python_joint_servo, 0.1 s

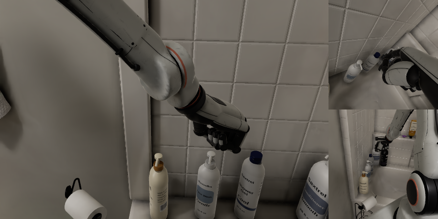R joints 28 30 108 55 11 -70, 655 -252 375, 1 0 -100, 97 -25 1, 0, tips 46 111 134, 41 156 172, 8 57 91, -14 54 83, -31 53 77. Torso joints 474. Camera 200 -602 857, 56 64 -53, 75 -66 0
arm.servo_j([0.483, 0.531, 1.877, 0.960, 0.197, -1.230])
arm.gripper.move(0.000)
arm.move_thumb(0.046, 0.111, 0.134)
arm.move_index(0.041, 0.156, 0.172)
arm.move_middle(0.008, 0.057, 0.091)
arm.move_ring(-0.014, 0.054, 0.083)
arm.move_little(-0.031, 0.053, 0.077)
torso.move(0.474)

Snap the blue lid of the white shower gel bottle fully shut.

arm.servo_j([0.485, 0.536, 1.872, 0.916, 0.204, -1.193])
arm.move_index(0.040, 0.155, 0.173)
